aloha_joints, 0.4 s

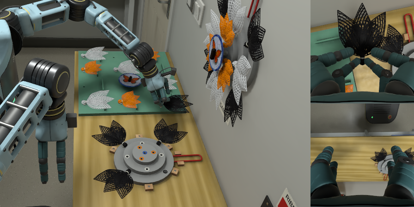R joints 3 98 38 143 -51 106 151, 249 -263 301, 0 0 -100, 0 100 0, 112, tips 19 -66 131, 19 66 131, -19 66 131, -19 -66 131. L joints 98 41 -114 89 -105 49 -45, 624 183 103, 48 -10 -87, -21 -98 0, 28, tips 19 22 109, 19 -22 109, -19 -11 130, -19 12 130. Torso joints 690. Base. Camera 323 -842 926, 20 76 -62, 98 -16 11
[1.718, 0.709, -1.989, 1.556, -1.831, 0.850, -0.783, 0.25, 0.019, 0.022, 0.109, 0.019, -0.022, 0.109, -0.019, -0.011, 0.130, -0.019, 0.012, 0.130, 0.046, 1.717, 0.662, 2.501, -0.895, 1.842, 2.644, 1.00, 0.019, -0.066, 0.131, 0.019, 0.066, 0.131, -0.019, 0.066, 0.131, -0.019, -0.066, 0.131, 0.690, 0.000, 0.000, 0.000]

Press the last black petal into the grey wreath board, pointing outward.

[1.657, 0.420, -1.905, 1.440, -1.764, 0.839, -0.921, 0.25, 0.019, 0.022, 0.109, 0.019, -0.021, 0.109, -0.019, 0.003, 0.124, -0.019, -0.002, 0.124, 0.046, 1.714, 0.661, 2.502, -0.896, 1.843, 2.645, 1.00, 0.019, -0.066, 0.131, 0.019, 0.066, 0.131, -0.019, 0.066, 0.131, -0.019, -0.066, 0.131, 0.690, 0.000, 0.000, 0.000]
